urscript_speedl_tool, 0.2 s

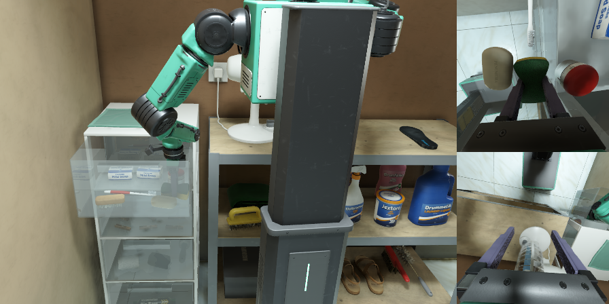R 173 225 1251, 0 100 0, -99 0 -13, 80. L -173 657 1200, 0 100 8, -4 -8 100, 38. Camera 1350, 1 39 92, 100 -3 0

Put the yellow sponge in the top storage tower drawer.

speedl(in_tool([0.000, 0.000, 0.000, 0.00, 0.00, 0.00]), a=5) # right
rq_move(0) # right
speedl(in_tool([0.000, -0.002, 0.017, -0.02, 0.01, 0.01]), a=5) # left
rq_move(21) # left
